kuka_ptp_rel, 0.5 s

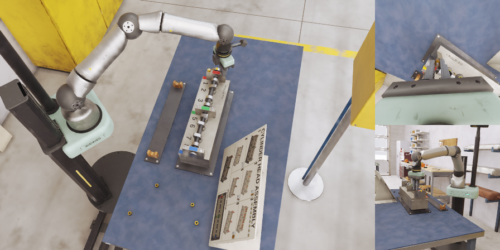R joints -4 56 -50 64 40 77 151, 657 -217 178, 0 0 -100, -19 -98 0, 13. Torso joints 574. Base. Camera 64 -971 1347, 23 46 -86, 83 -55 -7

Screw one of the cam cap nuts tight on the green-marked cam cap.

PTP_REL {A1 0.04, A2 -0.04, A3 0.08, A4 0.01, A5 -0.04, A6 -0.05, A7 -0.16}
GRIP(28.3)
